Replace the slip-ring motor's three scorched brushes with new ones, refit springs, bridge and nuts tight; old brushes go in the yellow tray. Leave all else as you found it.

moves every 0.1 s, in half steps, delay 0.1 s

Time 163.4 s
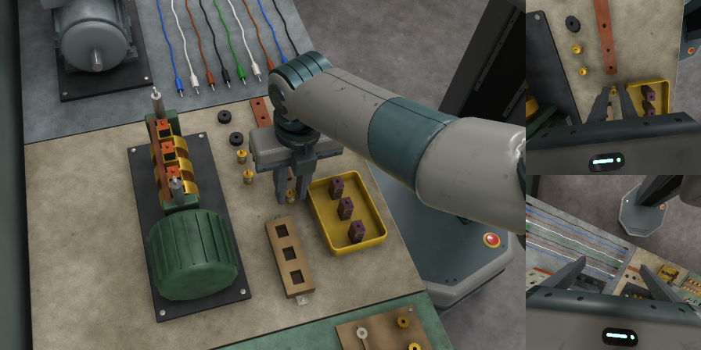C558 R514595458500600500551500414128e492554536 L513690357500600500597500525024e562586298

hold
hold
hold
L503498499500500500476
hold
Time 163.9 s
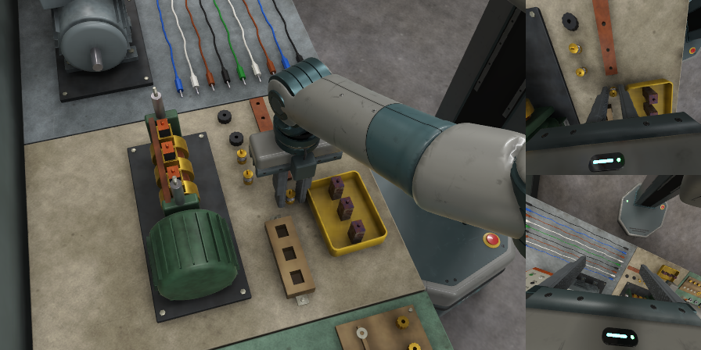C558 R514595459500600500551500414128e492554536 L513691357500600500597500525024e562587298

hold
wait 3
L503484499
L501466498
L498434499
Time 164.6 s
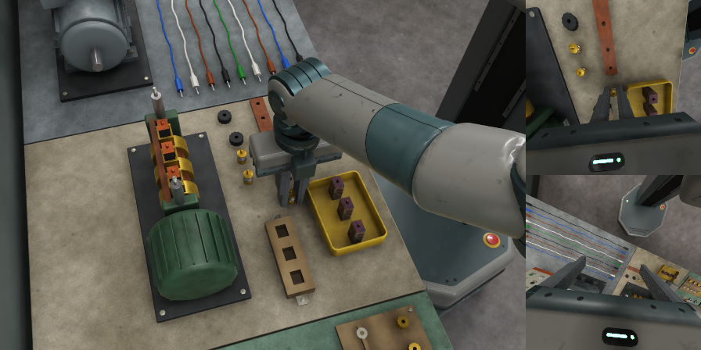C558 R514595458500600500551500414128e492554536 L513690357500600500597500525016e562586298

L496410500
L488390497
L480382495e504428505
L466382491
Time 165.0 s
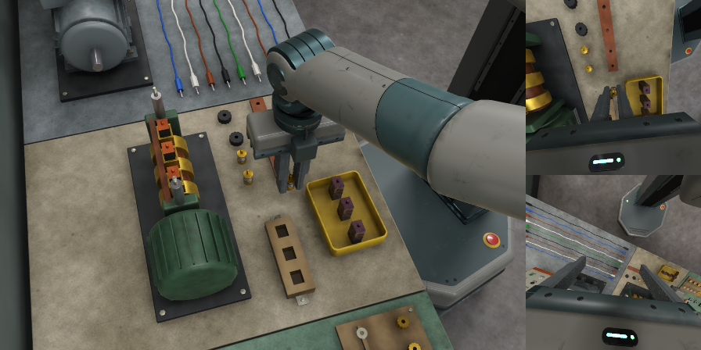C558 R514595458500600500551500414128e492554536 L511675357500600500597500525016e564575297

L452386490
L437396488
L423408484
L409426480
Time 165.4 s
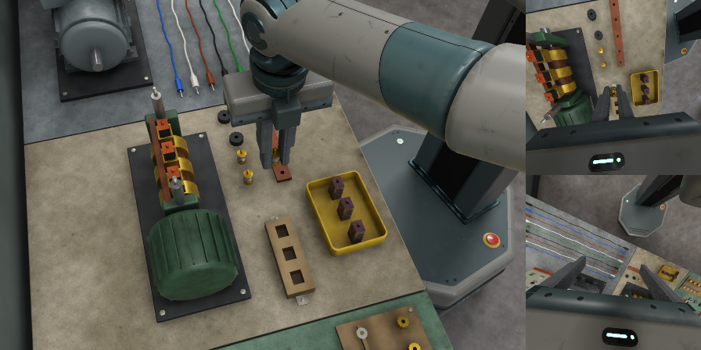C558 R514595459500600500551500414128e492554536 L503657355500600500597500525016e563567299

L398440480
L390458477
L388474476
L399490478
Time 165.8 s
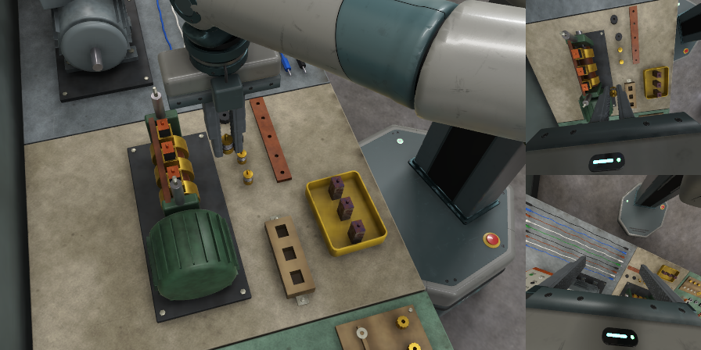C558 R514595458500600500551500414128e492554536 L486646352501600500597499525016e556565307

L418504481
L449516488
L476522493
L495516497
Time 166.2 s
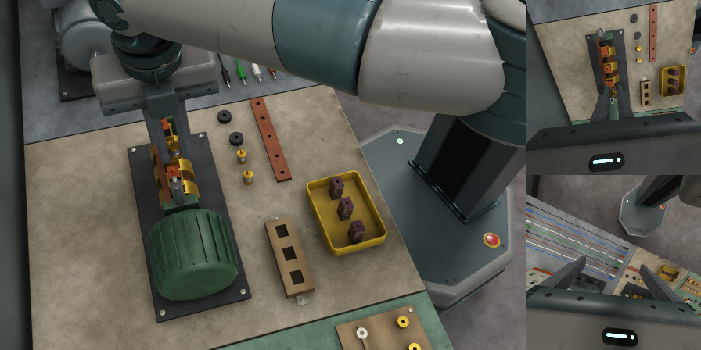C558 R514595459500600500551500414128e492554536 L469647349501600500597499525016e548570318

hold
L503502499
hold
hold
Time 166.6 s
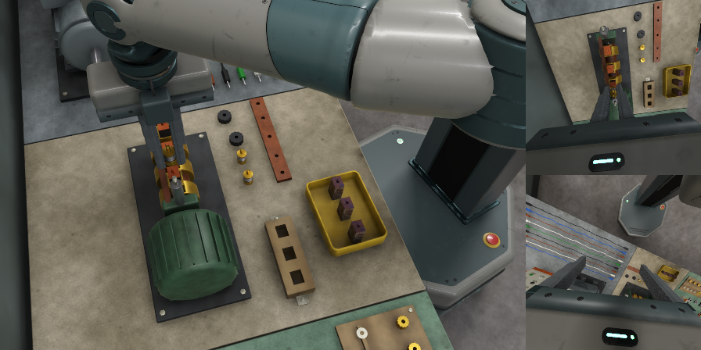C558 R514595458500600500551500414128e492554536 L469648349500600500597500525016e548570318

L503512499
L503526499
L503532499
L503528499e494514506
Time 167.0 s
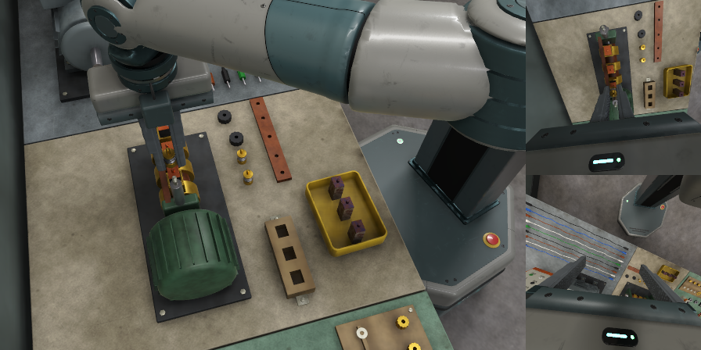C558 R514595459500600500551500414128e492554536 L469650349501600500597500525016e548572318

L504522500
L504518500
L504512500
hold
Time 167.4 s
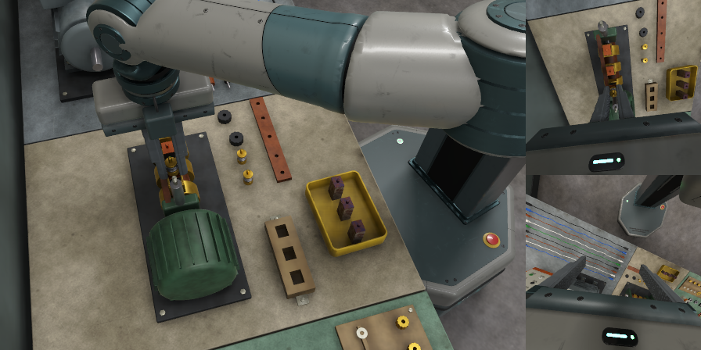C558 R514595459500600500551500414128e492554536 L469656349500600500597500525016e547574318

hold
hold
L503504499500500500516
hold
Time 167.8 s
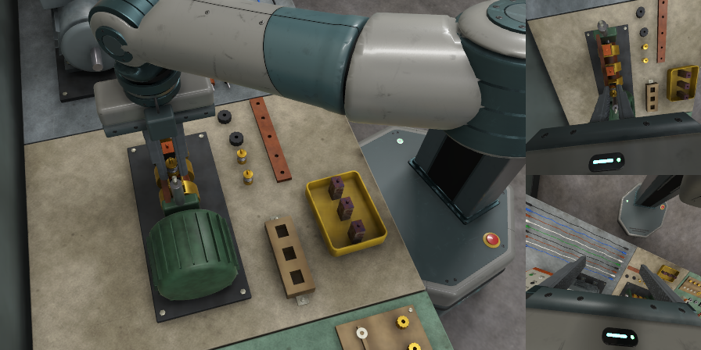C558 R514595459500600500551500414128e492554536 L469656349500600500597500525018e547574318

L503500499
hold
L504488500
L504476500
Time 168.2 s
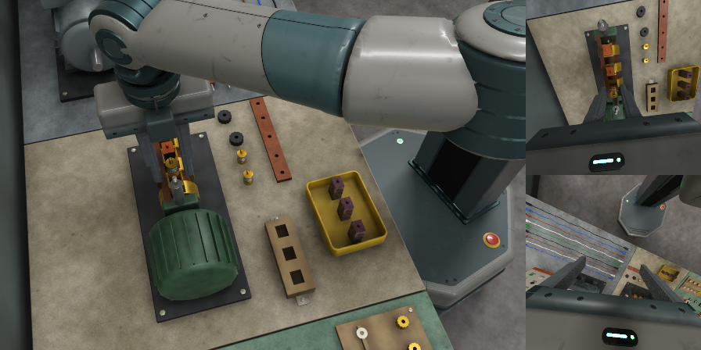C558 R514595458500600500551500414128e492554536 L469656349500600500597500525032e547574318

L503454499
L503428499
L510418503
L522426511
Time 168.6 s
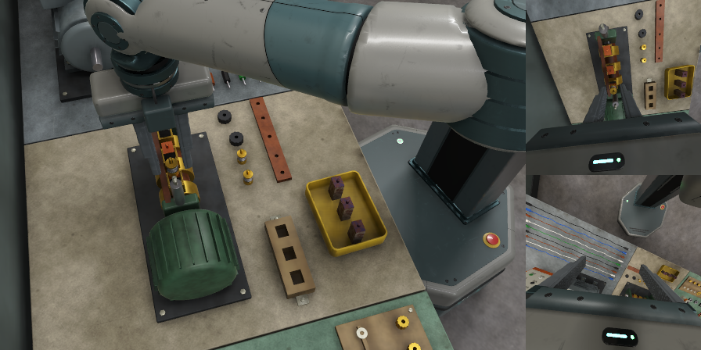C558 R514595458500600500551500414128e492554536 L469648349500600500597500525032e548568318

L539452524
L561478539
L577506551500500500503
L587532557
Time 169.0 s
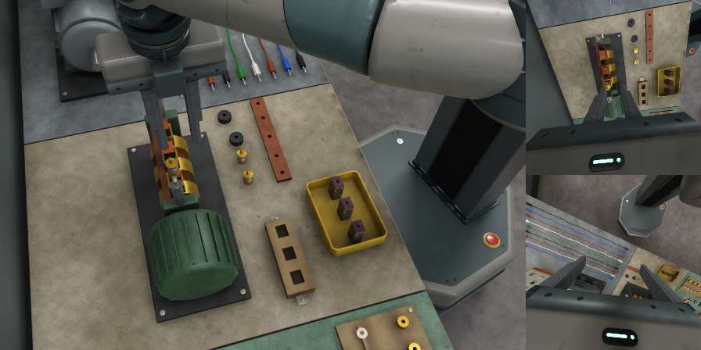C558 R514595459500600500551500414128e492554536 L474640353500600499597500525032e551564315

L585558556e512510479
L575578550
L561596539
L547608531
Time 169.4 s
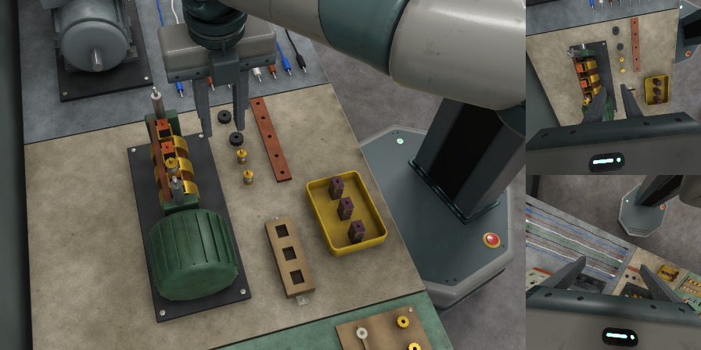C558 R514595458500600500551500414128e492554536 L488649362499600499597501525035e554564311

L534614521
L522614513
L515598507
L508574502
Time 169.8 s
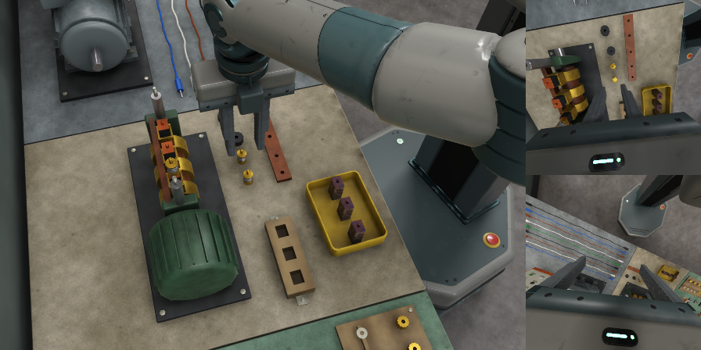C558 R514595458500600500551500414128e492554536 L495671367500600499597500525035e552577310

L504544500
L504520500
hold
hold
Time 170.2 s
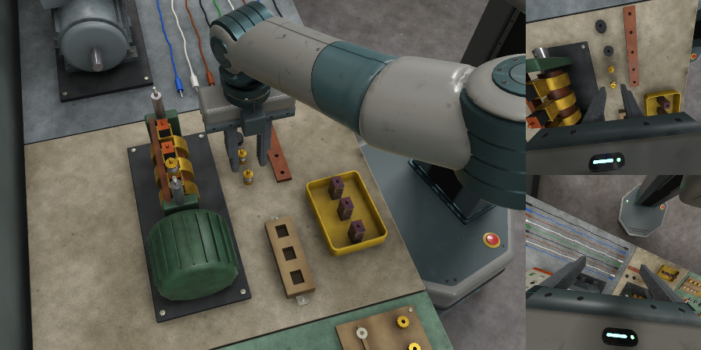C558 R514595458500600500551500414128e492554536 L495679367500600499597500525035e551581311

hold
L501508498e498502503
L501520498500500500497
L501536498
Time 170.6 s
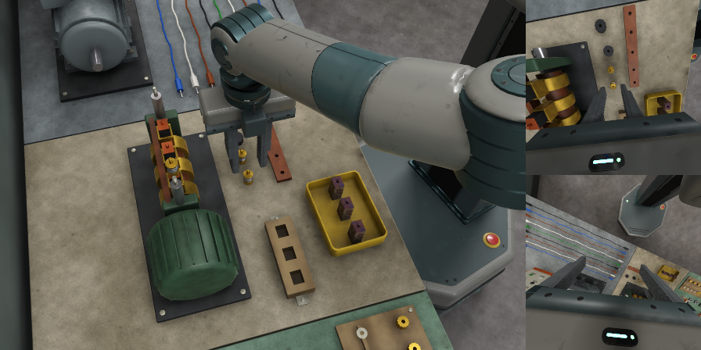C558 R514595458500600500551500414128e492554536 L495680367500600500597500525033e551582311

L503548499
L503550499
L503544499
L503530499
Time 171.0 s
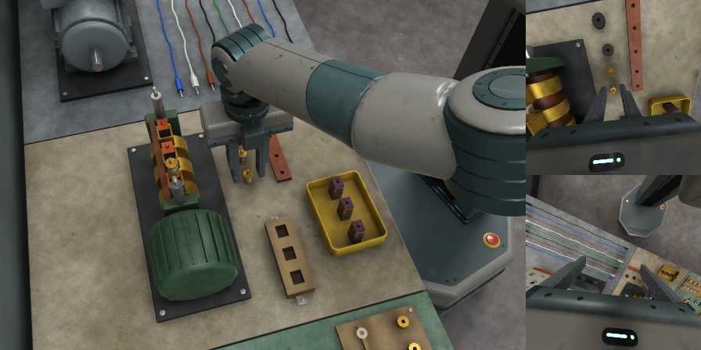C558 R514595458500600500551500414128e492554535 L495688367500600499597500525032e550586312

L503518499
L503508499
hold
hold
